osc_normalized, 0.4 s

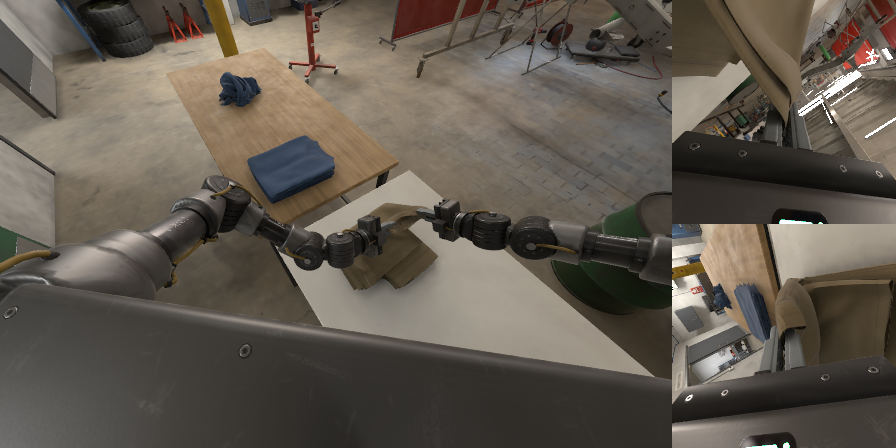R 559 -205 193, 59 55 -59, -43 -41 -81, 5. L 501 -111 185, 64 -69 -34, 62 21 75, 6. Base. Head 8 58. Camera 119 9 779, 53 7 -85, 14 -99 0

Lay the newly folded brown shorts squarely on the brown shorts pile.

[-0.160, -0.147, -0.186, 0.067, -0.062, 0.005, 1.00, -0.148, -0.143, -0.169, 0.118, -0.088, -0.054, 0.91, 0.000, 0.000, 0.000, 0.000, 0.000]
